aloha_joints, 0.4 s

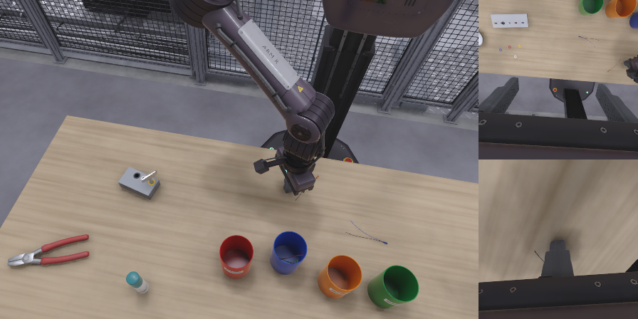R joints 95 28 -125 99 -57 0 38, 448 -133 12, 0 0 -100, -85 -53 0, 0. L joints 152 22 -138 89 -79 54 138, 497 200 409, 0 0 -100, 0 -100 0, 110. Torso joints 798. Camera 865 -199 782, -52 -8 -85, -18 98 2
[2.646, 0.392, -2.402, 1.560, -1.371, 0.950, 2.408, 1.00, 1.664, 0.488, -2.185, 1.730, -0.993, -0.008, 0.658, 0.00, 0.798]

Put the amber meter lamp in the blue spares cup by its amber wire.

[2.646, 0.392, -2.402, 1.559, -1.371, 0.950, 2.408, 1.00, 1.671, 0.491, -2.181, 1.737, -1.001, -0.004, 0.661, 0.01, 0.798]
